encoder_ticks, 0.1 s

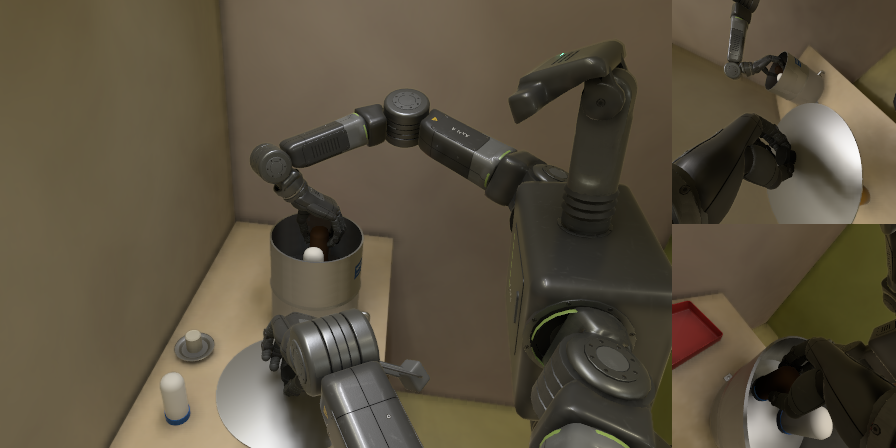R joints 110 34 -113 78 114 -113 -164, 477 -273 210, -1 1 -100, -91 -42 0, 34, tips 18 22 124, 21 71 125, 3 71 125, -12 66 121, -28 67 109. L joints 106 79 -82 132 104 -56 -30, 393 204 307, 34 -1 -94, -20 98 -8, 18, tips 13 -32 124, 21 -64 125, 4 -66 125, -12 -60 122, -28 -63 110. Torso joints 208. Base. Camera 255 658 854, 16 -83 -54, -97 -22 4
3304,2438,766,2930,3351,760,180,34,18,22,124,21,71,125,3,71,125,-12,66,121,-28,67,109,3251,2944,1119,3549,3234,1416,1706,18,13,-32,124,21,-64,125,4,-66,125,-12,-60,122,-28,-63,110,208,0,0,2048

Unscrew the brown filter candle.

3324,2439,753,2949,3350,763,173,19,20,66,104,20,45,117,4,56,120,-12,65,121,-28,67,109,3253,2947,1120,3551,3236,1415,1707,3,14,-43,121,21,-54,123,4,-63,124,-12,-60,122,-28,-63,110,208,0,0,2048
